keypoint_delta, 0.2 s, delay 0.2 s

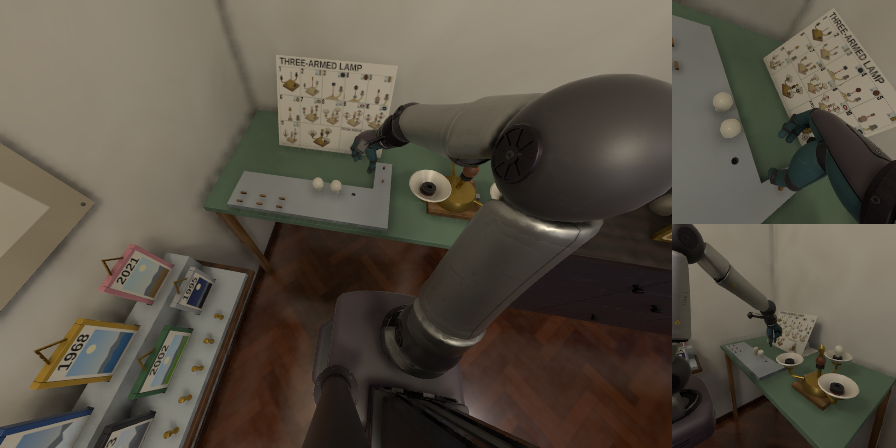R 87 511 512, 0 100 0, -52 0 86, 48, tips 15 15 125, 24 78 125, 6 78 125, -10 40 66, -21 39 60. Base. Camera 1426, 0 87 50, 100 0 0

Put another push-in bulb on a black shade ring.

R416537476503501509496501492t500501500i501499500m500499500r500500500l500500500 B500500500
